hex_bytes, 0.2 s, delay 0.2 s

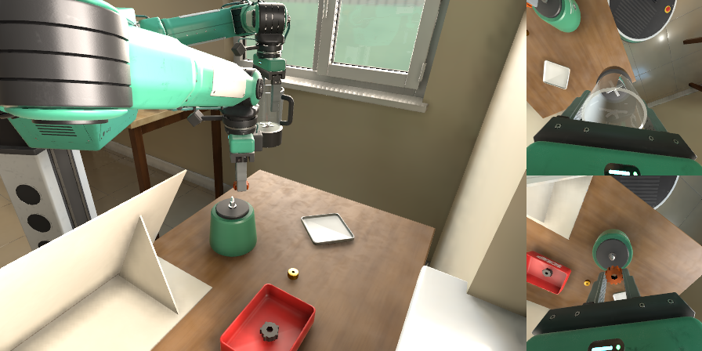R -41 359 619, 0 100 -1, -14 1 99, 30. L 18 256 882, 0 100 0, -39 0 92, 87. Base. Camera 1329, 1 49 87, 100 -3 0

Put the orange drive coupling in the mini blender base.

81F7FE85B8067F97F1CE47FC7FE8028008008005D1800800800
